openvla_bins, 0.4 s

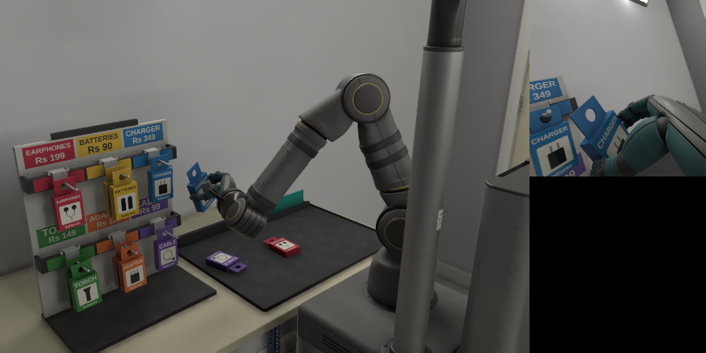R -143 26 1122, -80 10 60, 44 -58 69, 51, tips 13 7 105, 17 70 105, 3 70 105. Base. Camera 682, 0 -94 -34

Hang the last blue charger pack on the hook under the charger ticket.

113 127 104 103 155 176 113 127 129 128 128 128 128 128 129 129 128 128 128
